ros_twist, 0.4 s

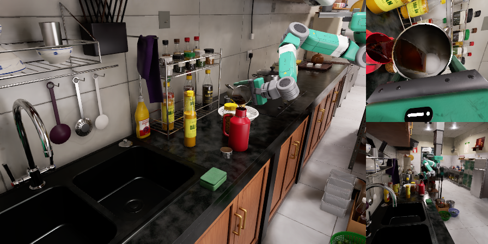R 492 404 1078, 94 -19 -28, 28 -2 96, 82. Base. Camera 201 1498 1416, 43 -81 -40, -88 -47 -1

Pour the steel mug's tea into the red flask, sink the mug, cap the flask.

twist: {linear: {x: -0.003, y: 0.004, z: 0.008}, angular: {x: -0.10, y: -0.07, z: 0.00}}
gripper: {position: 0.073}
cmd_vel: {linear: {x: 0.000, y: 0.000}, angular: {z: 0.000}}
